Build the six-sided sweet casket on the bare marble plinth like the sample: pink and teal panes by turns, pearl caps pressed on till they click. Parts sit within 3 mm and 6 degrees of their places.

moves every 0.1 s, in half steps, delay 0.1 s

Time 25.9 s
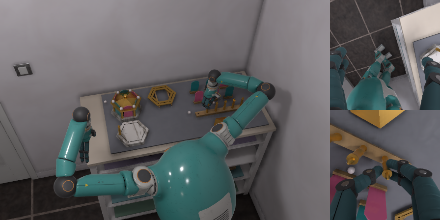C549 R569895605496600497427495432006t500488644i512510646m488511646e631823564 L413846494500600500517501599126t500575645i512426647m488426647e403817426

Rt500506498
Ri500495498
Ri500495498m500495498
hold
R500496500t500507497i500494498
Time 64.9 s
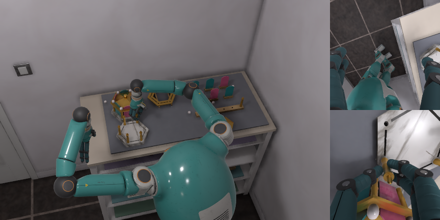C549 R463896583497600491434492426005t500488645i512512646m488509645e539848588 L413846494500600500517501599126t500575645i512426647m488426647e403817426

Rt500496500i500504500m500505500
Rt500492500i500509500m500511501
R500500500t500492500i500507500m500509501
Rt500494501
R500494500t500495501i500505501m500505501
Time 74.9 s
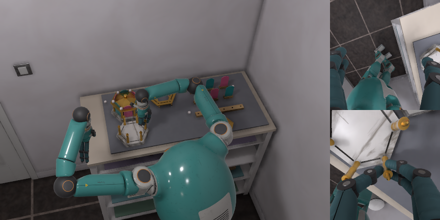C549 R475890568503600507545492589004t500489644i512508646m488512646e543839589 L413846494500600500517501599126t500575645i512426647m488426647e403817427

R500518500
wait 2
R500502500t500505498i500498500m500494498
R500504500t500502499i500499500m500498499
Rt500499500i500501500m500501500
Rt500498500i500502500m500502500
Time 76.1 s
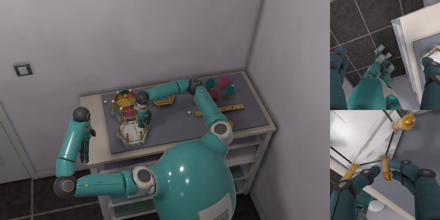C549 R475894568503600507545492589020t500482645i512517646m488520646e543841590 L413846494500600500517501599126t500575645i512426647m488426647e403817427

R500492500
R500466500
R500438500t500499500i500501500
R500422500
R500426500e497448491
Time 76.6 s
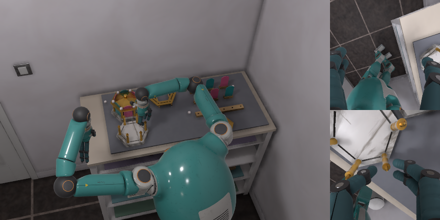C549 R475885568503600507545492589027t500477646i512522647m488522646e543837589 L413846494500600500517501599126t500575645i512426647m488426647e403817427

R498456501e499460492
hold
hold
hold
Rt500499500i500501500m500501500
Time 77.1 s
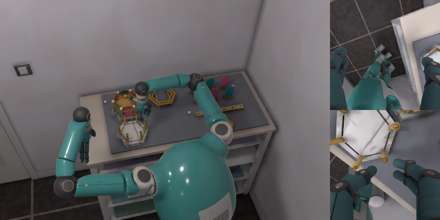C549 R474877568503600507545492589028t500477645i512522647m488522646e543830588 L413847494500600499517501599126t500575645i512426647m488426647e403817426

Rt500491503i500509503m500509503
Rt500474505i500526504m500526504
Rt500460503i500541502m500542502
Rt500462498i500541497m500542497
Rt500472495i500529496
Ri500514496
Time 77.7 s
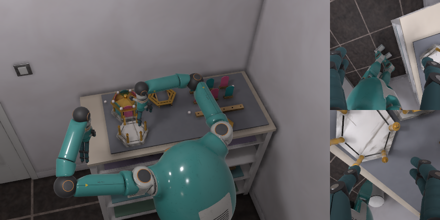C549 R474877568503600507545492589103t500440650i512560650m488560650e543830588 L413846494500600500517501599126t500575645i512426647m488426647e403817426

hold
Rt500497499
Rm500501500 B500500502
B500498513
B500495530
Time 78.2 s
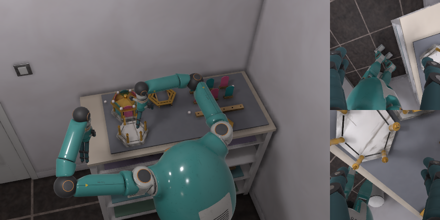C549 R474877568503600507544492589126t500425646i512573646m488573647e543830588 L413846494500600500517501599126t500575645i512426647m488426647e403817426

R502500499 B501493545
B501493550
B501494543
B500496528
hold
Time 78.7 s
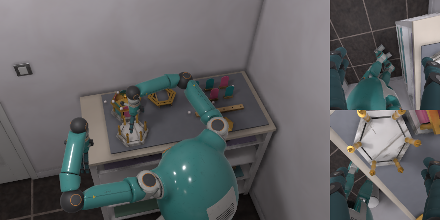C549 R463877560502600507531492595126t500425645i512574646m488574647e527830590 L412846478500600500502500600126t500575645i512426647m488426647e413817409

hold
hold
hold
hold
hold
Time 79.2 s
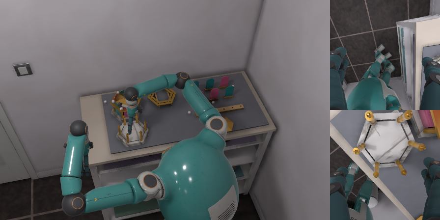C549 R461877559502600507529492595126t500425645i512574646m488574647e525830590 L412846476500600499500501600126t500575645i512426647m488426647e414817407

R507500508500498500500t500507500i500493500m500493500
R513502519500496500500t500512500i500487500m500488500
R518502528498494501500t500511500i500488500m500489500
R521504531498492501500t500509500i500489500m500490500
R525504536500490500500t500507500i500488500m500489500
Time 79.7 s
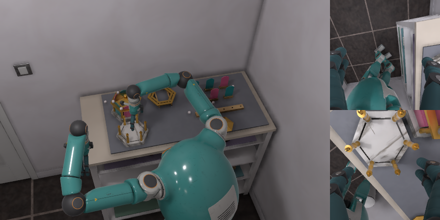C549 R464877563502600507526493596108t500436646i512561647m488562647e529831592 L412846476500600499500501600126t500575645i512426647m488426647e414817407

R527502542500490500500t500506500i500488500m500489500
R527504544498490501500t500506500i500489500m500490500
R527504544498490501500t500507500i500488495m500489498
R527504542498490501500t500508499i500488490m500489494
R527504542498490501500t500508500i500487485m500488489
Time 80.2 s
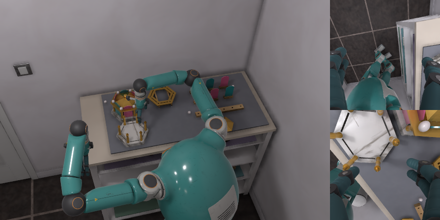C549 R472878575500600506516494599080t500447646i512542644m488545646e539833597 L413846476500600500500500600126t500575645i512426647m488426647e414817407

R527504542500490500500t500509497i500490488m500488485
R529504543499490498500t500509493i500497493m500491489
R529508543499490498500t500509490i500498498m500497494
R527512542498490501500t500511488m500498499
R526516540498490501500t500509495i500497500m500500499
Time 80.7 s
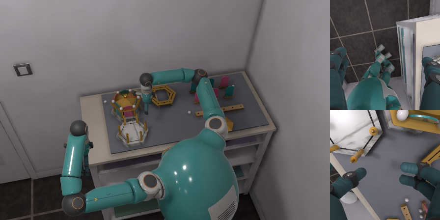C549 R479880586501600504507496600052t500461638i512531631m488531631e550834601 L412846476500600500500500600126t500575645i512426647m488426647e414817407

R526518540500492500500t500502503i500496499m500497499
R525522538500492500500t500497502i500499500m500499500
R524524538498492501500t500501494i500501500
R523524537498492501500t500503493
R525524538500492500500t500500498i500501500
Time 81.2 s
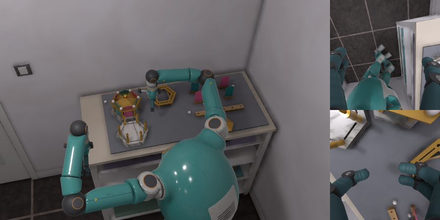C549 R486885597500600503498497600045t500467632i512529630m488529630e559837602 L412846476500600500500500600126t500575645i512426647m488426647e414817407

R525526538500490500500t500501501i500498500m500498500
R523526537500490500500t500499500i500499500m500499500
R523526537500492500500t500503498i500498499m500498499e523502501
R525526538498492501500t500502498i500501500m500501500
R525524536498492501500t500501499i500500501m500499500
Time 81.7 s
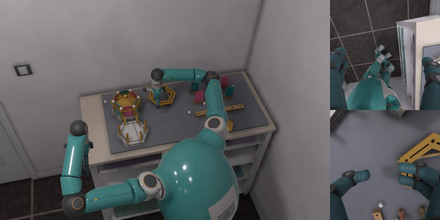C549 R493893607500600502490498599042t500468630i512528630m488528630e567840603 L412846476500600499500501600126t500575645i512426647m488426647e414817407

R523524537500492500500t500501500i500502501m500502501
R523526537499492498500
R525526536499492498500
R522524535500492500500
R519520532500492500500
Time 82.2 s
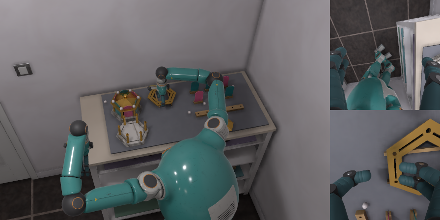C549 R499899617500600501482499598043t500470630i512529631m488529631e572842603 L412846476500600500500500600126t500575645i512426647m488426647e414817407

R517518526498494501500
R513514521500496500500
R509516514500496500500
R504516507
R503510501
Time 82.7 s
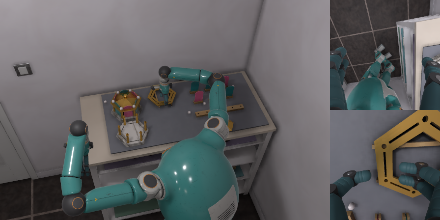C549 R503904623500600500477500597043t500470630i512529631m488529631e575844603 L412846476500600500500500600126t500575645i512426647m488426647e414817407

hold
R500500500
hold
R500502500
R500512500
R499524498
R499530498
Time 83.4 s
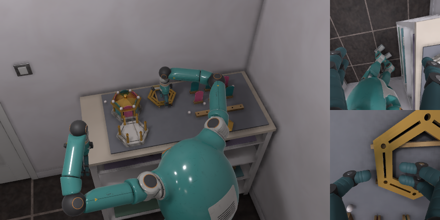C549 R503906623500600500477500597043t500470630i512529631m488529631e575845603 L412846476500600499500501600126t500575645i512426647m488426647e414817407

R500528500
R500520500
R500516500
hold
hold
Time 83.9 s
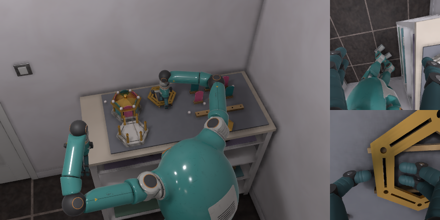C549 R503913623500600500477500597043t500470630i512529631m488530631e575848603 L412846476500600499500501600126t500575645i512426647m488426647e414817408

hold
Rt500506500i500495500m500495500
R500500500
Ri500495500m500495500
Rt500503500i500495500m500495500
Ri500495500m500495500
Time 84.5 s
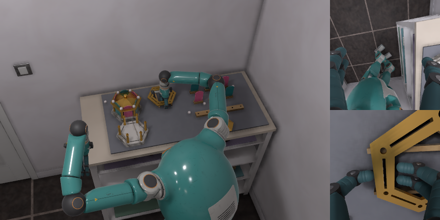C549 R503913623500600500477500597033t500475630i512525631m488525631e575848603 L412846476500600499500501600126t500575645i512426647m488426647e414817407

Rt500497500i500495500m500495500
Ri500498500m500498500
Rt500509495i500493496m500493496
Rt500520489i500485492m500485492
Rt500526484i500480488m500480488
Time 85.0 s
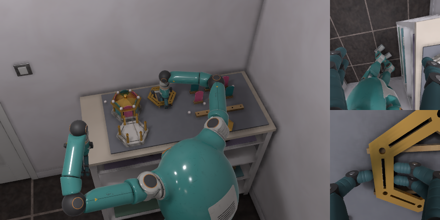C549 R503913623500600500477500597028t500474629i512520630m488520630e575848603 L412846476500600499500501600126t500575645i512426647m488426647e414817408

hold
Rt500525486i500478489m500478489
hold
Rt500524485
hold
R500494500
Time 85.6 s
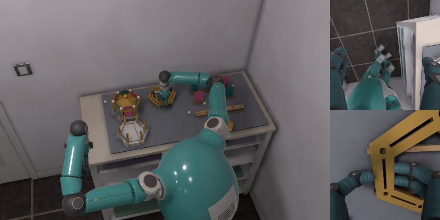C549 R503913623500600500477500597024t500478629i512519630m488519630e575848603 L412846476500600499500501600126t500575645i512426647m488426647e414817407

R500486500
R500478500
R500476500
R500468500
R500452500i500478486m500477486
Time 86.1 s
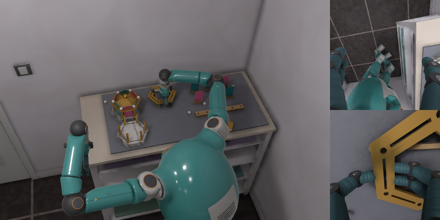C549 R503909623500600500477500597024t500478628i512519631m488519631e575846603 L412846476500600499500501600126t500575645i512426647m488426647e414817407

R498454501
R500476500
hold
R500500500
hold
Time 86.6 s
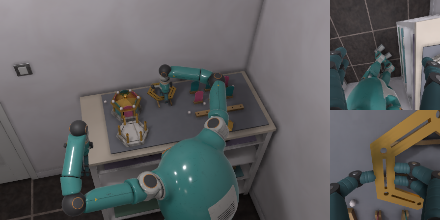C549 R503901623500600500477501597024t500478628i512520631m488520631e575843603 L412846476500600499500501600126t500575645i512426647m488426647e414817407

R495486491
R489464479
R480440465503500501500t500523487i500477486
R471426453504500501500e480466498
R466422442e474466498
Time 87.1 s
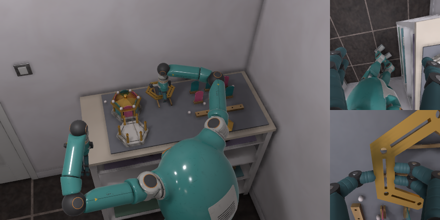C549 R500892618500600501477499597024t500478628i512520631m488520631e574841603 L413846476500600499500501600126t500575645i512426647m488426647e414817408

R464424436e468472498
R459440429502500499500e457476498
R454458421504500501500e453480497
R451478411e444488496
R448490410503500501500e441494495
